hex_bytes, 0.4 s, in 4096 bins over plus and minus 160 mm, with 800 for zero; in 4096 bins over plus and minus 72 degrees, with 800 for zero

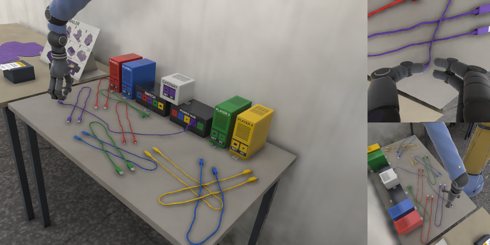R -482 630 1235, 1 100 -1, -14 -1 -99, 18, tips 0 -21 158, 15 19 159, -15 20 159. Base. Camera 673, 5 50 87, 99 -11 0

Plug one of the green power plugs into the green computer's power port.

7FB7FC7EC800800800DA4800800800800800800800800800800800800
